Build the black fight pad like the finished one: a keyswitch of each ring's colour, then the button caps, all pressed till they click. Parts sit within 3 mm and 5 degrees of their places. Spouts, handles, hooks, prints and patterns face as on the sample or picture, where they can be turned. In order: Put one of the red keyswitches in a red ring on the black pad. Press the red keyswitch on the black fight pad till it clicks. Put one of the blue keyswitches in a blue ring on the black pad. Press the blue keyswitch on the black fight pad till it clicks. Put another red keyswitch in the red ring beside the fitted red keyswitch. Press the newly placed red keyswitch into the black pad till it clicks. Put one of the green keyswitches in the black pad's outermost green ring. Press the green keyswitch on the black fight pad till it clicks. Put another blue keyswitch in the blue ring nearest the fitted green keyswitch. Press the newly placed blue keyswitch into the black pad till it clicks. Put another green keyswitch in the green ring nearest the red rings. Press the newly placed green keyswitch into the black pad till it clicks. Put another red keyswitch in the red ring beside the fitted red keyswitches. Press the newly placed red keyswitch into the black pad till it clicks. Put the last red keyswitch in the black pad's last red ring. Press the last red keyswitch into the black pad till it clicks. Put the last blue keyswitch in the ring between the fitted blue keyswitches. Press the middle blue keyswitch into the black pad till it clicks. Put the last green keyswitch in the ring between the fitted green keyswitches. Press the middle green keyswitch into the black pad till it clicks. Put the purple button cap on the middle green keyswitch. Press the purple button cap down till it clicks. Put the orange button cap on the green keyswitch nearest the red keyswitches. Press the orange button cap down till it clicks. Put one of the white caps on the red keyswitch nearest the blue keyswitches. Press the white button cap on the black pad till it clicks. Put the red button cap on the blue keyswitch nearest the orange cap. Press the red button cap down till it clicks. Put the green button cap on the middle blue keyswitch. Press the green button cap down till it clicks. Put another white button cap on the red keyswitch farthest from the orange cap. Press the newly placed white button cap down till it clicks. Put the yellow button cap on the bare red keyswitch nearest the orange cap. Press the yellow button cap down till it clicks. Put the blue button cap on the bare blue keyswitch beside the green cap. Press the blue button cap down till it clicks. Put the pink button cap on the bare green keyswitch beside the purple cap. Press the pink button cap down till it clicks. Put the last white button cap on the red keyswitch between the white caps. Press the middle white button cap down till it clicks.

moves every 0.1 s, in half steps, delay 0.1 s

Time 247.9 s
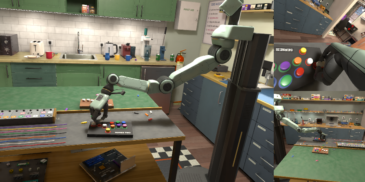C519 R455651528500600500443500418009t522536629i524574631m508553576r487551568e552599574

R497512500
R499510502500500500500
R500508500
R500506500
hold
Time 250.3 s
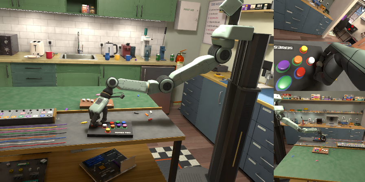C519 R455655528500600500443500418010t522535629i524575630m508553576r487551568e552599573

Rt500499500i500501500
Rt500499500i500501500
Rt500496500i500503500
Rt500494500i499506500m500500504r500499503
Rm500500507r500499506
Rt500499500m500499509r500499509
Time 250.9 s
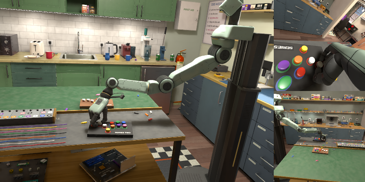C519 R455655528500600500443500418019t522529629i523581630m508553580r487549571e552599573

R499498502t500502500m500500507r500499507
R500484503497500503500m500500506r500499505
R498472499493500505500r500500503
R489482482492500506500
R481496467493500505500
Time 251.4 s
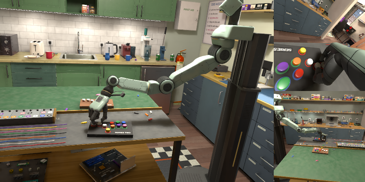C519 R454651526497600496443495418017t522531629i523581630m508552589r487549579e552600574

R485510474496500502500
R492516491
R500526500
R503536503
R505548504
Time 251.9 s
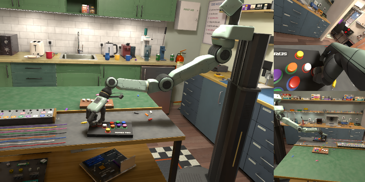C519 R452652523496600494443493418015t522533626i523581630m508552589r487549579e551596572

R503558503
R503558500t500497505
Rt500496507
Rt500495508
Rt500494509
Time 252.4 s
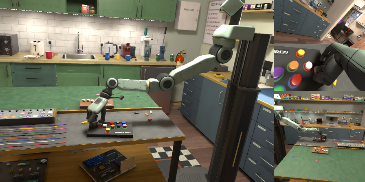C519 R452653524496600495443494418014t522534624i523581630m508552589r487549579e550596572

R501548498t500493509
R500520497t500492510
R498486496t500491509
R498454499t500491507
R505426504t501492504i500501500
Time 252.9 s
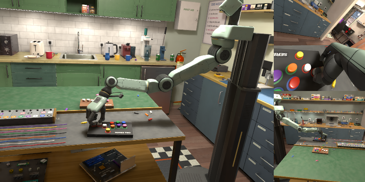C519 R451648523497600495443494418021t522527633i523581630m508552589r487549579e551597572

R519408509499500502500t500498497i499505500
R532410512t500497495i499508500
R542428516503500497500t496495501i498510505
R554442520t495493508i498506508
R568458525503498497500t498495507i499504506
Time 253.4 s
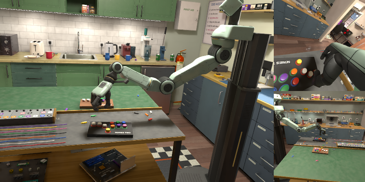C519 R461626527496600496443494418034t519519635i521593636m508552589r487549579e555603574

R578470529503498497500i499503504
R586482532504500495500
R592494535t500500501
R594502535502500494500
R593504533502500494500
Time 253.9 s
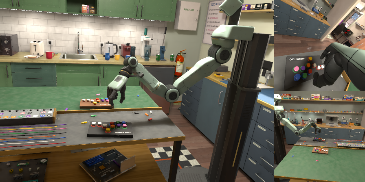C519 R485621535497600497443496418038t519517639i520596640m508552589r487549579e566618578

R584502531504500495500
R573504526504498495500
R557504520
R539504516502500494500
R523504510
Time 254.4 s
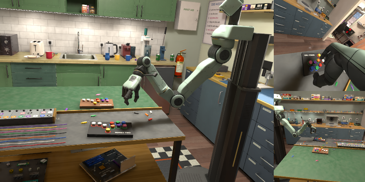C519 R502620542499600500443499418038t519517639i520596640m508552589r487549579e575626580

R510504504
hold
hold
hold
hold
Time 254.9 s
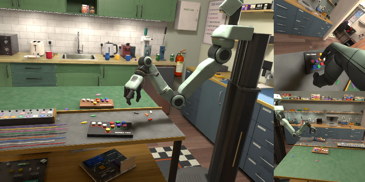C519 R504621542500600500443500418038t519517639i520596640m508552589r487549579e575626581

hold
hold
hold
hold
hold
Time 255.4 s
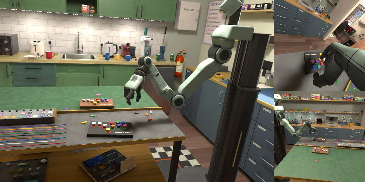C519 R504621542500600500443500418038t519517639i520596640m508552589r487549579e575626580

hold
hold
hold
hold
hold
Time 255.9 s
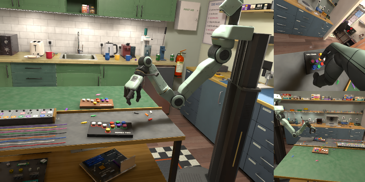C519 R504621542500600500443500418038t519517639i520596640m508552589r487549579e575626580

done
